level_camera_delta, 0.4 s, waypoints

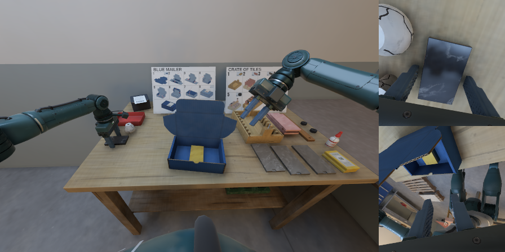R 200 237 353, -59 74 -32, 80 51 -31, 30. L -375 442 468, 0 100 0, 7 0 -100, 73. Base. Head 6 37. Camera 454, 0 60 80, 100 0 0

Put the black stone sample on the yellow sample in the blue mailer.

R500500500 L500502499500500500483 B500500500
